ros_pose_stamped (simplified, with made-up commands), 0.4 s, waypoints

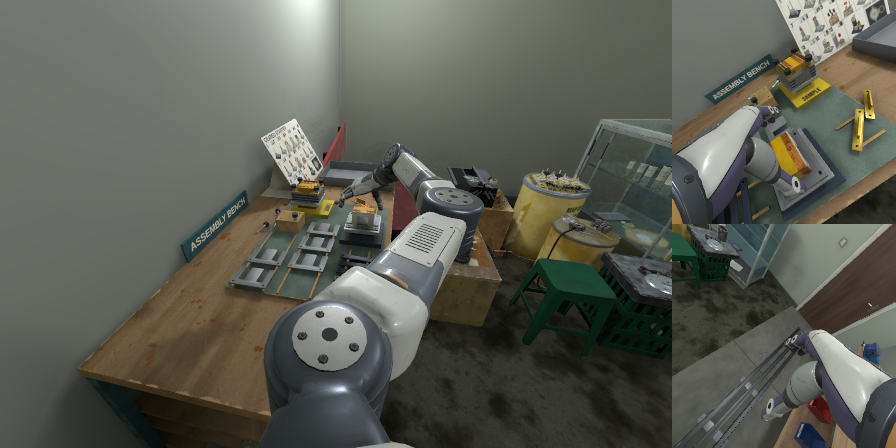R 625 1 275, 0 0 -100, 100 0 0, 96, tips 15 -12 123, 21 106 124, 4 106 125, -13 107 122, -28 104 102. L 254 898 127, 9 22 -97, 89 -45 -2, 96, tips 16 9 123, 23 -125 114, 3 -119 123, -14 -118 117, -39 -123 85. Base. Head 83 31. Camera 61 89 556, 10 85 -52, 99 -12 0
right_pose: {position: {x: 0.6246, y: 0.0012, z: 0.2753}, orientation: {x: -0.707, y: -0.707, z: 0.000, w: 0.000}}
right_gripper: {position: 0.0960}
right_thumb: {thumb_x: 0.0149, thumb_y: -0.0120, thumb_z: 0.1231}
right_index: {index_x: 0.0211, index_y: 0.1056, index_z: 0.1242}
right_middle: {middle_x: 0.0039, middle_y: 0.1063, middle_z: 0.1253}
right_ring: {ring_x: -0.0125, ring_y: 0.1067, ring_z: 0.1216}
right_little: {little_x: -0.0281, little_y: 0.1044, little_z: 0.1022}
left_pose: {position: {x: 0.2538, y: 0.8983, z: 0.1267}, orientation: {x: -0.847, y: -0.517, z: -0.095, w: 0.071}}
left_gripper: {position: 0.0960}
left_thumb: {thumb_x: 0.0158, thumb_y: 0.0090, thumb_z: 0.1226}
left_index: {index_x: 0.0233, index_y: -0.1251, index_z: 0.1143}
left_middle: {middle_x: 0.0033, middle_y: -0.1195, middle_z: 0.1233}
left_ring: {ring_x: -0.0139, ring_y: -0.1176, ring_z: 0.1174}
left_little: {little_x: -0.0385, little_y: -0.1231, little_z: 0.0850}
base: {forward: 0.0000, left: 0.0000, turn_left: 0.000}
head: {pan: 1.450, tilt: 0.549}

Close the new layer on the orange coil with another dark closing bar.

right_pose: {position: {x: 0.6246, y: 0.0010, z: 0.2753}, orientation: {x: -0.707, y: -0.707, z: 0.000, w: 0.000}}
left_pose: {position: {x: 0.1876, y: 0.8714, z: 0.1357}, orientation: {x: -0.838, y: -0.530, z: -0.107, w: 0.074}}
left_thumb: {thumb_x: 0.0158, thumb_y: 0.0092, thumb_z: 0.1225}
left_index: {index_x: 0.0235, index_y: -0.1280, index_z: 0.1120}
left_middle: {middle_x: 0.0034, middle_y: -0.1195, middle_z: 0.1233}
left_ring: {ring_x: -0.0139, ring_y: -0.1177, ring_z: 0.1174}
left_little: {little_x: -0.0386, little_y: -0.1229, little_z: 0.0851}
base: {forward: 0.0002, left: 0.0000, turn_left: 0.000}
